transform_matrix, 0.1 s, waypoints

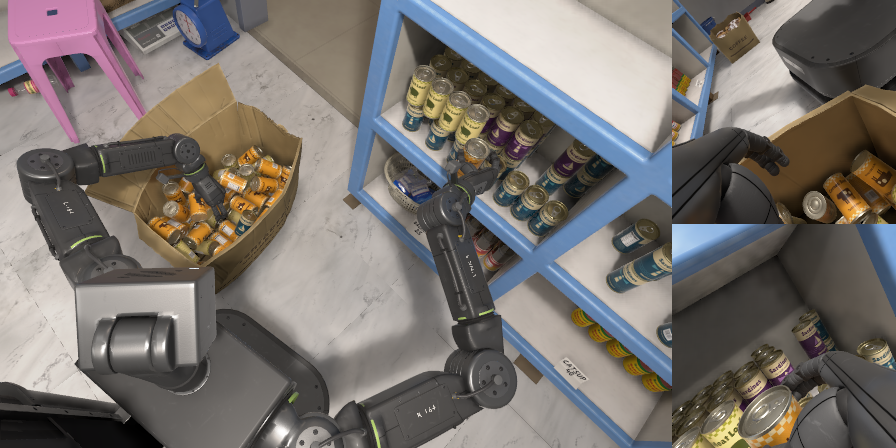R 721 -160 671, 81 52 -27, 54 -84 -1, 47, tips 14 10 105, 20 70 106, 5 69 105, -9 36 47, -18 35 42. L 377 375 332, -10 15 -98, 2 99 15, 66, tips 13 0 105, 20 -79 105, 5 -79 106, -8 -33 56, -17 -33 50. Base. Camera 87 -184 1364, 40 21 -89, 58 -81 7
right matrix: 0.233 0.539 0.809 0.721 0.141 -0.842 0.520 -0.160 0.962 -0.007 -0.272 0.671; gripper: 0.047; thumb: 0.014 0.010 0.105; index: 0.020 0.070 0.106; middle: 0.005 0.069 0.105; ring: -0.009 0.036 0.047; little: -0.018 0.035 0.042
left matrix: -0.994 0.022 -0.104 0.377 0.007 0.989 0.147 0.375 0.106 0.146 -0.984 0.332; gripper: 0.066; thumb: 0.013 0.000 0.105; index: 0.020 -0.079 0.105; middle: 0.005 -0.079 0.106; ring: -0.008 -0.033 0.056; little: -0.017 -0.033 0.050
base: 0.000 0.000 0.000

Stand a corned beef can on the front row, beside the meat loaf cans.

right matrix: 0.235 0.541 0.808 0.721 0.138 -0.841 0.523 -0.161 0.962 -0.011 -0.273 0.671; gripper: 0.033; thumb: 0.017 0.045 0.095; index: 0.019 0.050 0.102; middle: 0.005 0.052 0.101; ring: -0.009 0.035 0.047; little: -0.018 0.034 0.044
left matrix: -0.971 -0.039 -0.236 0.369 -0.097 0.967 0.236 0.412 0.219 0.252 -0.943 0.280; gripper: 0.065; index: 0.020 -0.078 0.105; middle: 0.005 -0.078 0.105
